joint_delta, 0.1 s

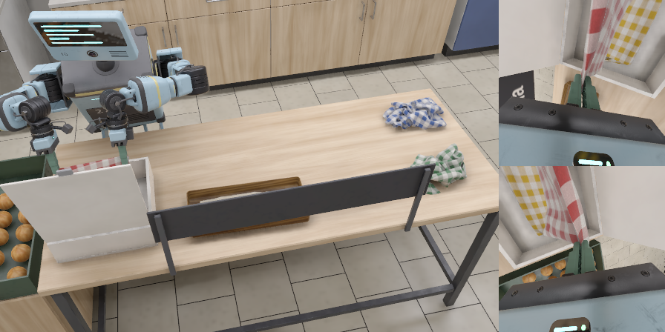R joints 141 36 -81 93 90 -95 -32, 580 -178 298, 39 4 -92, 92 -1 39, 2. L joints 146 17 -91 84 94 -89 -24, 581 43 286, 38 -3 -92, -92 1 -38, 4. Torso joints 363. Base. Camera 1764 268 1386, -69 12 -71, 20 98 -3

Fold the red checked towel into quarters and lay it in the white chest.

R477495488471466524472498 L476475490453473519480496
